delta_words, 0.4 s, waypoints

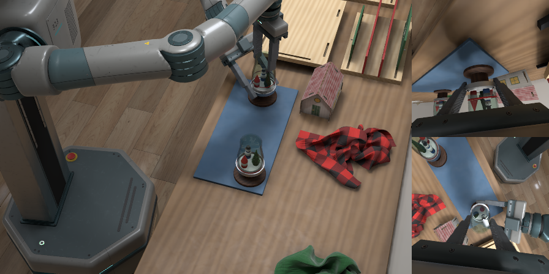R 134 1173 1298, 0 100 1, -55 -1 84, 57. L 136 1285 1294, 51 57 -65, 79 1 62, 77. Camera 1333, -2 76 65, 100 3 0

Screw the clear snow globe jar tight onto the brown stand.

R left 1 down 3 near 3 close 4 L right 0 tipaway 0 close 4
